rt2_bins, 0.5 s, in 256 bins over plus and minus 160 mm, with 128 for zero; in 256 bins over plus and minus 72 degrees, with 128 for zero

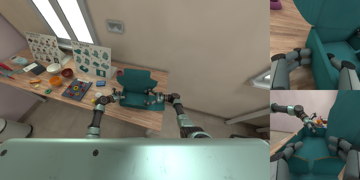R 477 -85 80, 13 99 -7, 99 -12 11, 65, tips 0 -40 140, 12 43 141, -12 43 141. L 527 101 30, 59 -56 -58, -48 -82 31, 12, tips 0 13 128, 12 -17 130, -12 -17 129. Base. Head 0 57. Camera 118 -1 739, 54 0 -84, 0 -100 0

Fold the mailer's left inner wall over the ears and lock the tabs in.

0 126 134 133 128 129 125 9 128 113 127 128 133 129 128 139 129 127 127 124 128 128 128 255 128 127 128 128 129 127 128 128 128 128 128 128 128 128
